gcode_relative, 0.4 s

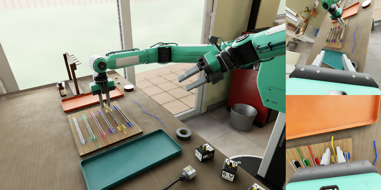R 629 -641 26, 0 1 -100, -99 17 0, 22. L 493 -258 219, 59 -61 -54, -69 -3 -72, 60. Camera 949 102 476, -53 -71 -46, -78 62 -5

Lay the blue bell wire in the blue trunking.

T1 G91 G1 X-28.1 Y9.2 Z35.2 A0.1 B-0.3 C2.8 S22.0
